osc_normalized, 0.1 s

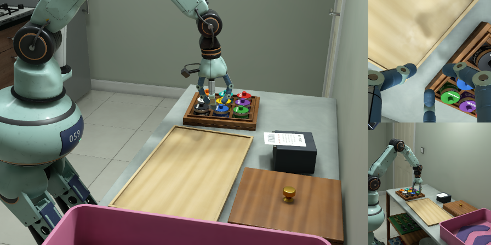R 488 142 920, 9 2 -100, -11 99 1, 44, tips 0 -30 146, 25 15 146, -26 15 146. Base. Camera 764 -1198 1484, -25 87 -42, 96 27 0

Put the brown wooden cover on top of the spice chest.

[0.081, -0.124, 0.001, 0.014, -0.025, -0.082, 0.38, 0.000, 0.000, 0.000, 0.000, 0.000, 0.000, 0.000, 0.000, 0.000, 0.000, 0.000, 0.000]
